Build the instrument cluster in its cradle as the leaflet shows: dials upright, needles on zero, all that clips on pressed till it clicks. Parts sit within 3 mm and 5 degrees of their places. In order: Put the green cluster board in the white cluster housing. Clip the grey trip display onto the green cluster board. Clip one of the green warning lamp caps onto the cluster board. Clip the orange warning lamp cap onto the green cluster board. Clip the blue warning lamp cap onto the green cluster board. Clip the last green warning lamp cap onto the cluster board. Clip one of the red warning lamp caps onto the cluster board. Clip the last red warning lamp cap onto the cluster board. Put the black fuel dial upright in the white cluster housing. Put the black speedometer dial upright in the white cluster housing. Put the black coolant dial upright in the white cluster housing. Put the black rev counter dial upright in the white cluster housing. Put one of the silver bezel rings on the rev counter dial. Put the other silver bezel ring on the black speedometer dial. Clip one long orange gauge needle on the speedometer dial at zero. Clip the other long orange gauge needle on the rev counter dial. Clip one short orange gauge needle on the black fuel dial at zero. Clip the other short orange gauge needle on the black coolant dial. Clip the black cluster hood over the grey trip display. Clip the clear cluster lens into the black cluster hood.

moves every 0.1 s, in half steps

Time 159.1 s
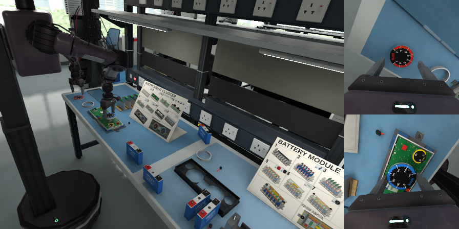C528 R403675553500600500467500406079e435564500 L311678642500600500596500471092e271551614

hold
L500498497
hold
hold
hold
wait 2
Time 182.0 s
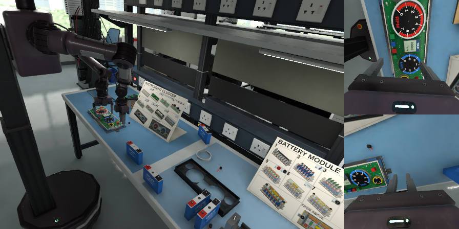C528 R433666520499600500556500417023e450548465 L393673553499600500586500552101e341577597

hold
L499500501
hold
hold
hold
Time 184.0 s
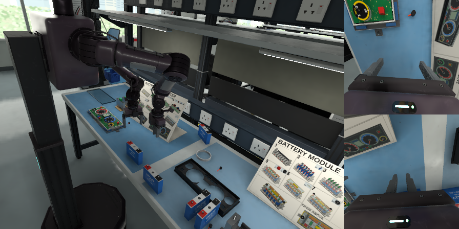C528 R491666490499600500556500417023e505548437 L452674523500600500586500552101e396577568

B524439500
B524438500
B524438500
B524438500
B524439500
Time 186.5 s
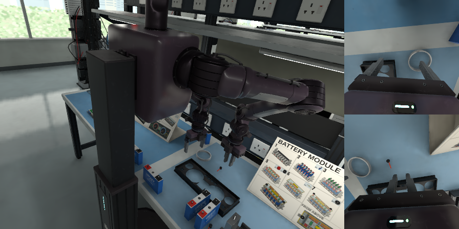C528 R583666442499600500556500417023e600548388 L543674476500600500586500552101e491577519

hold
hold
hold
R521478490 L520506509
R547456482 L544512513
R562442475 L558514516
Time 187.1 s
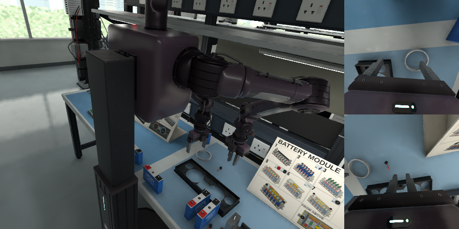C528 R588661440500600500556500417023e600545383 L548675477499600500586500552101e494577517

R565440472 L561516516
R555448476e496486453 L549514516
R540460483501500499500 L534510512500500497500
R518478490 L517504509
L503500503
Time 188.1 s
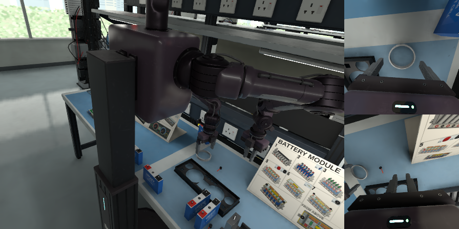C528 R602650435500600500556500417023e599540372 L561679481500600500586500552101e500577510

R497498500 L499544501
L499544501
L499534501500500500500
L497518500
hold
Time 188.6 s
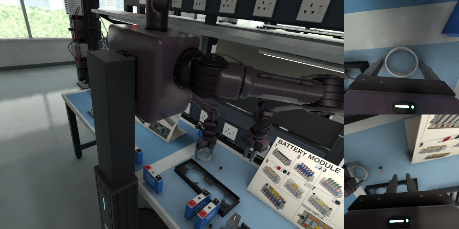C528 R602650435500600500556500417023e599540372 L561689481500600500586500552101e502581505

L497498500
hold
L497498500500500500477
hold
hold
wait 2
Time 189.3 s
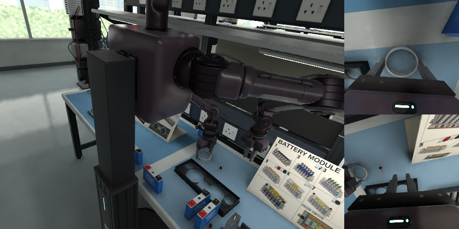C528 R602650435500600500556500417023e599540372 L561689481500600500586500552088e502581504

hold
hold
hold
R484518515 L494470497
R471538531 L487440493
R460552542499500499500 L475426483
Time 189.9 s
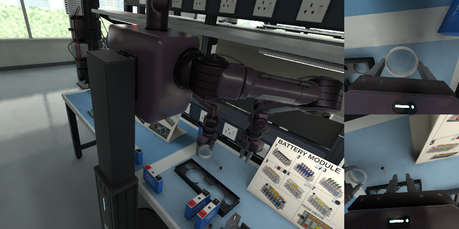C528 R598656439500600500556500417023e600543376 L560680480500600500586500552087e500579509

R457558548 L458428469e487478535
R454562551500500500500 L442446453
R454560548 L431468441
R454558545 L426484433
R460554542 L426492433
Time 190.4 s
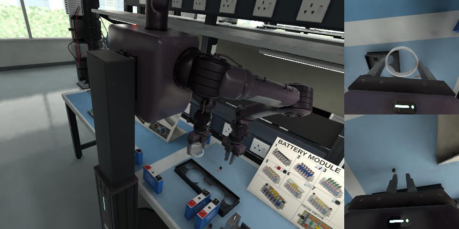C528 R586673452500600500556500417023e598554395 L543670465500600500586500552087e494578515

R467544535 L427498437e496506499
R476532527 L430500440e506496497
R486516514 L442498450e506500494
L455500463e506500494
L475500480e506498497
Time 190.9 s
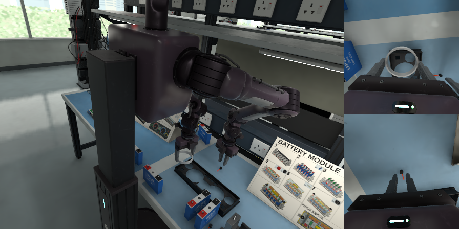C528 R582679457500600500556500417023e595560402 L528670452500600500586500552087e495579514

Le503498500
R499500501
hold
hold
hold
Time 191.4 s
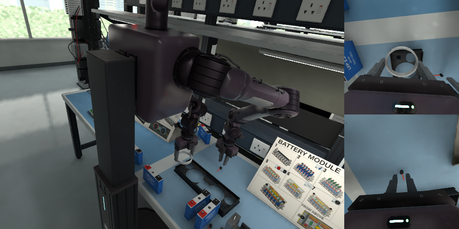C528 R582679457500600500556500417023e595560403 L528670452500600500586500552087e495579514

R497520500
R497542500500502500500
R497544500
R499534501
R497518500
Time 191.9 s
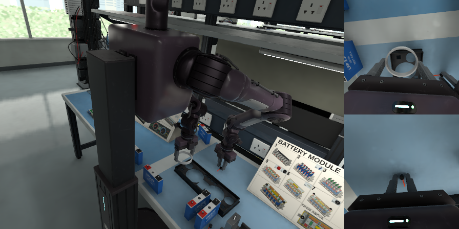C528 R582689457500600500555500417023e592566405 L528670452500600500586500552087e495579514

hold
hold
hold
R500498500500500500477
hold
R497498500
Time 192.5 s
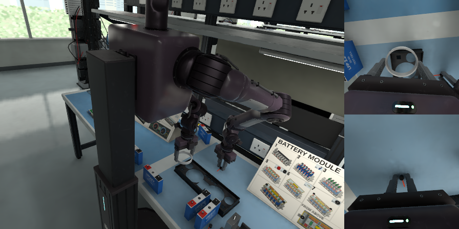C528 R582689457500600500555500417023e592566405 L528670451500600500586500552087e495579514

hold
hold
hold
hold
hold
R493466496501506499500e511478494 L490490518
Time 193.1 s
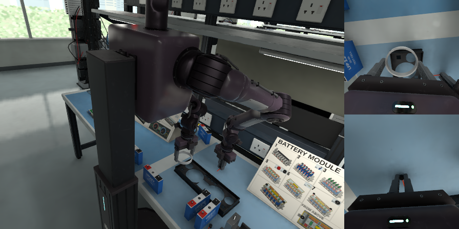C528 R582689457500600500555500417012e592566405 L528670451500600500586500552087e495579514

R483436489501514499500 L480482537499498499500
R461432469499530499500 L478482541
R437444450497548500500 L481484535e486472531
R424464437500556500500 L489490520e500476517
R420484430500558500500
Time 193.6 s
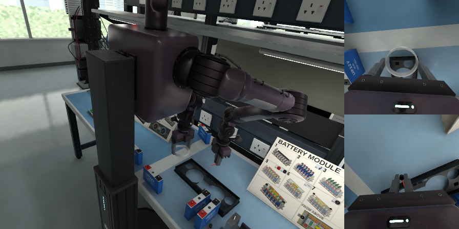C528 R570674448501600500525500403012e596561393 L524666460501600499585500553087e490574522

R417496430500560500500
R421500434500556500500
R433500446500546500500
R448500461500534500500e494514483
R470500479499518501500
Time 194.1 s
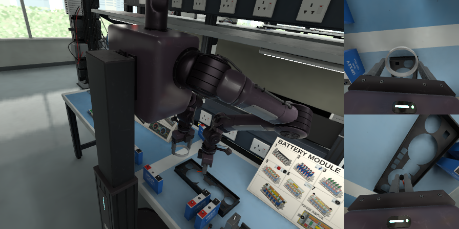C528 R551674432501600501478501402012e595567383 L524666460500600499585500552087e490574522

R490500493499506501500
hold
hold
hold
B499504500
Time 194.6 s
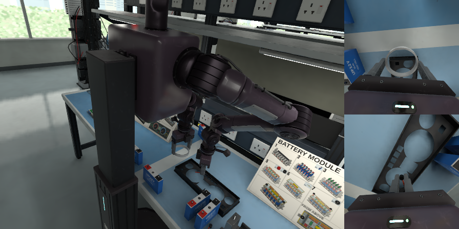C528 R550674431500600500475500403012e595567383 L524666460500600499585500552087e490574522

B498510500
B497517500
B495523500
B494530500
B493536500
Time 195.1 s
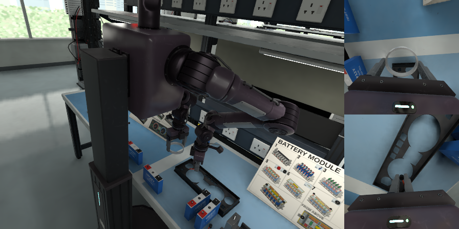C528 R542674437500600500475500403012e586567390 L515666467500600499585500552087e482574529

B492542499
B491547499
B490552500
B489556500
B488559500
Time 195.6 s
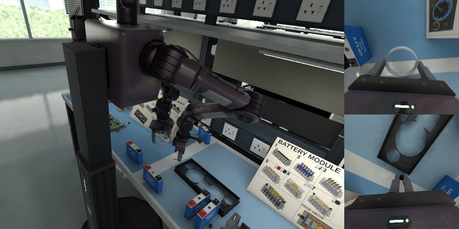C528 R520674454500600500475500403012e564567406 L494666483500600499585500552087e460574545

B487562500
B487565500
B487567499
B487568499
B486568500
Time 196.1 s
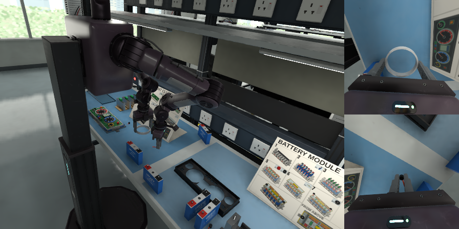C528 R491674476500600500475500403012e535567428 L465666506500600499585500552087e431574568

B486568500
B487567500
B487565500
B488562500
B488559499
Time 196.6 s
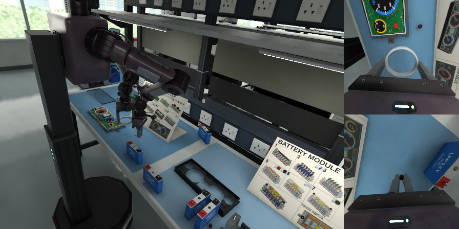C528 R461674499500600500475500403012e505567451 L435666529500600499585500552087e402574591

B489555499
B490551500
B491547500
B492542500
B493535500
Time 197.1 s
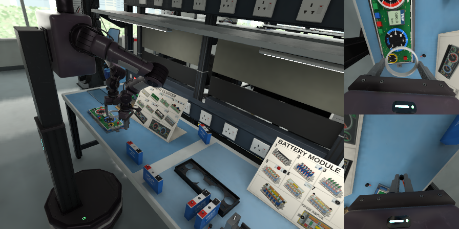C528 R439674517500600500475500403012e483567468 L413666546500600499585500552087e380574608

B494529500
B495523499
B497516499
B498509500
hold
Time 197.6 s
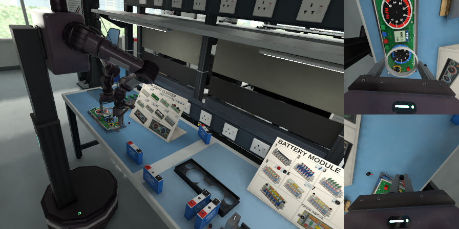C528 R429674524500600500475500403012e474567475 L403666553501600499585500552087e371574615

hold
R510486496 L500520494
R516472496 L497540494501500501500
R514468497 L494542497
R511474497500500500500 L496532499
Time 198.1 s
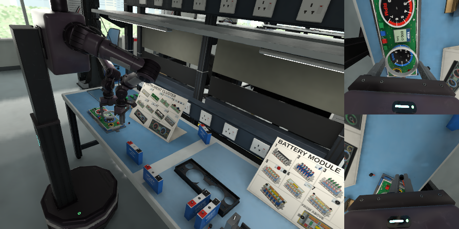C528 R433669523500600500475500403012e475564472 L404673552499600500585501552087e371577612

R507484499 L496518499
L499506499
hold
hold
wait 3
R496500501
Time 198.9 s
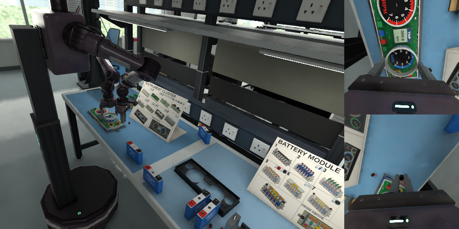C528 R434667523500600500475500403012e475563471 L404675552500600500585500552087e370578612

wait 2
R497498500
hold
L497500500503500500500
L497508500511500506500
L497518497515500510500
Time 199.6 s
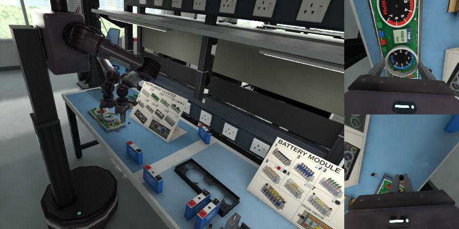C528 R433667523500600500475500403012e475563471 L403676552498600504585500552087e372579609

L499518499513500507500
L497514500
L497510500
L496506501
L494502506
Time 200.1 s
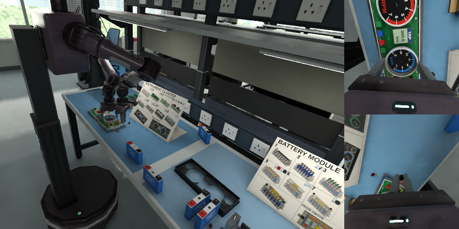C528 R433667523500600500475500403012e475563472 L404680552494599509585500552087e375581605

L493500507
L496502504494500497500
L497504503490500493500
L497506503489500491500
L497506500489500494500
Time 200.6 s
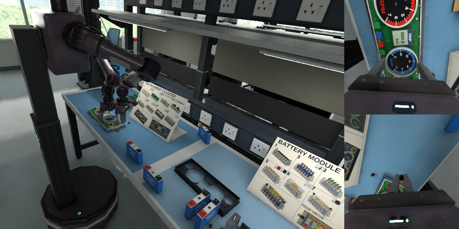C528 R434667523500600500475500403012e475563471 L403681553499600503585500552087e371580610

L497502500494500497500
hold
hold
L499506499
L499514499
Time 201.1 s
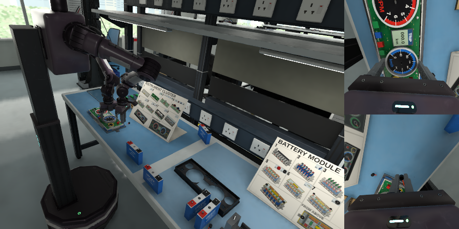C528 R434667523500600500475500403012e475563471 L403682553500600501585500552087e369580611

hold
hold
hold
L497502500499500499510
L497502500499500499509
hold
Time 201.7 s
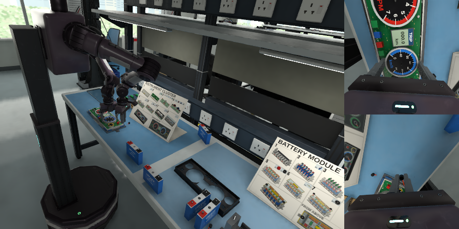C528 R433667523500600500475500403012e475563471 L403683552500600500585500552087e369581610

hold
hold
hold
L497482500500498500500
L496454504500494500500e503480514
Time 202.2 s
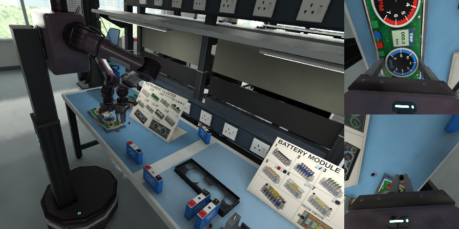C528 R433667523500600500475500403012e475563471 L403682552500600500585500552096e369581611

L489436514500480500500e493474527
L476434527500460500500
R486500511 L466446539500444500460
R466504531 L460464548500438500500
R449510548 L456480552500438500460
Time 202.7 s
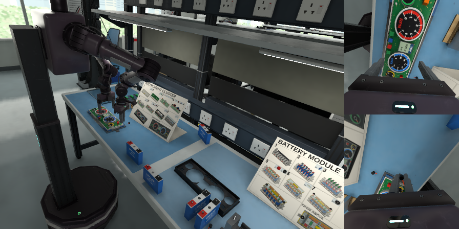C528 R430668526500600500475500403012e475565476 L397667560500600500558500581096e359576621

R440514559 L454490553501438501500
R433514563e472534592 L456494555500438500460
R432514562e465530590 L454498553500438500461
R434512562 L454500553500438500466
R436512560 L456500552500438500500e426478519
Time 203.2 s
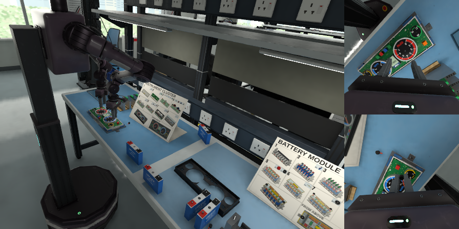C528 R413672543500600500475500403012e466575499 L384666576500600500502500600046e338572628

R444510549 L456498552500438500500e428474515
R459508538 L457498551500440500500e429472511
R473504524 L463500545501448501500e438480505
R487502510 L470498535501458501500e452484502
L481498521500472500500e467486501
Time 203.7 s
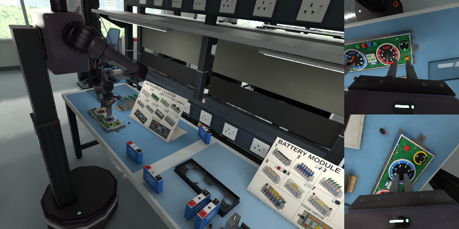C528 R403674553500600500475500403012e458579510 L373666589500600500451500587022e320566631

L493498507
L497500500
hold
hold
hold
hold
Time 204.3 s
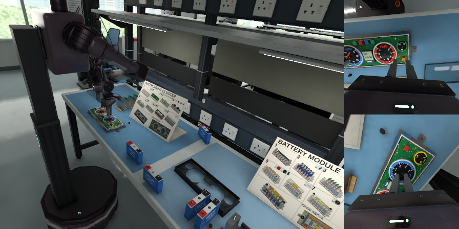C528 R403674553500600500475500403012e458579510 L372666590500600500447500585022e318565631

hold
R501498496 L503498494
hold
hold
hold
R501506496
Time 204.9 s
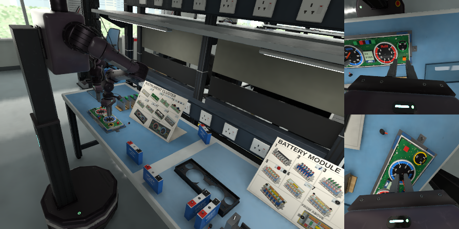C528 R403674552500600500475500403012e458579510 L373666590500600500447500585022e318565631

R500512494
R500514494
R500514494
R500514497
R500512497
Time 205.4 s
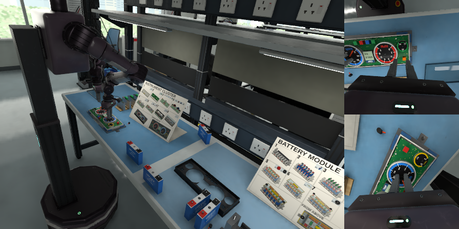C528 R403678552500600500475500403012e458580509 L373666590500600500447500585022e318565631

R500506497
hold
hold
R500504497
R500510497
R500512497
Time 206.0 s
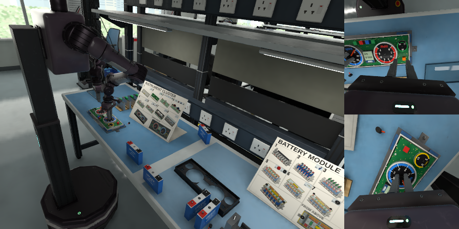C528 R403680552500600500475500403012e457581509 L373666590500600500447500585022e318565631

R500512497
R500514497
R500510497
R500502497
R500494497
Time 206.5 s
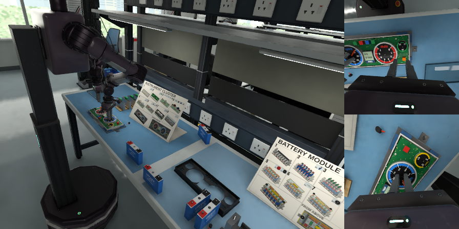C528 R403680552500600500475500403012e457581509 L373666590500600500447500585022e318565631

hold
hold
hold
hold
hold
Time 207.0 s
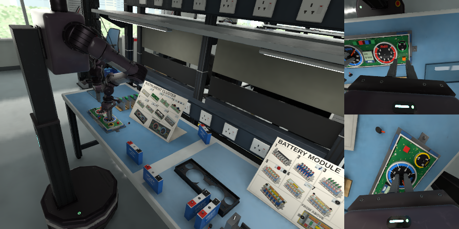C528 R403680552500600500475500403012e457581509 L373666590500600500447500585022e318565631

R500500497
R500502497500500500510
R499500499500500500508
hold
hold
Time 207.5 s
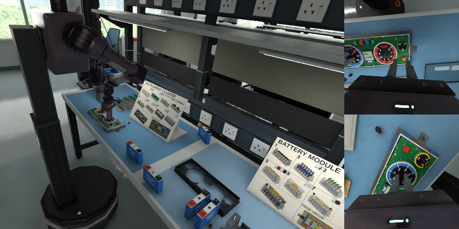C528 R403680552500600500475500403013e457581509 L373666590500600500447500585022e318565631

hold
R500500497
R500498497 L503498503
R501484496 L517498526
R501468499 L531500551
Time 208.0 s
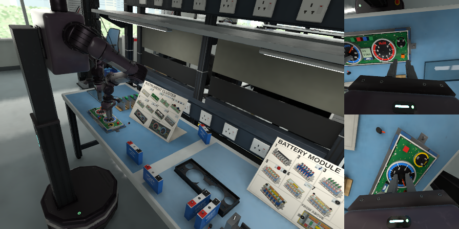C528 R403678552500600500475500403020e457581509 L375666594500600500447500585022e318565631

R501464499 L543500570
R501470499500502500503 L550498580
R500484497 L552498584
L552498584e535490507
L550496582
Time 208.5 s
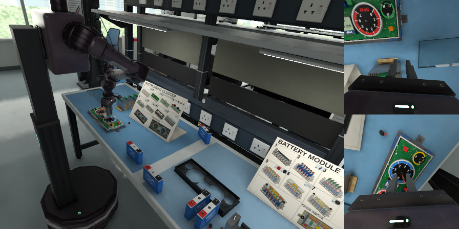C528 R403673552500600500474500403023e459579509 L389666617500600500447500585022e324563632

L547496577
L538498564
L529498547
L515498524
hold
